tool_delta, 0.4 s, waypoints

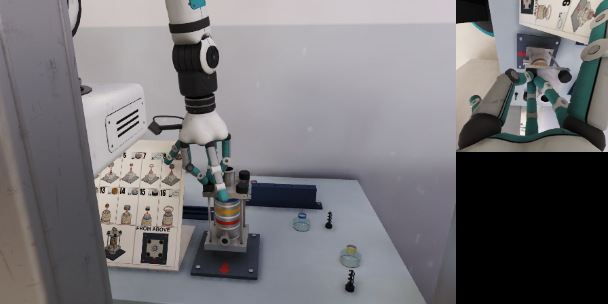R -46 298 678, 6 100 5, 81 -8 58, 5, tips 0 -9 146, 113 -37 129, 7 8 147, -7 8 147, -110 -35 132. Base. Camera 520, 0 34 94, 100 1 0

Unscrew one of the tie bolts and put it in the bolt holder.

R500498510500500433501t500498501i500500500m499500500r501500500l499499499
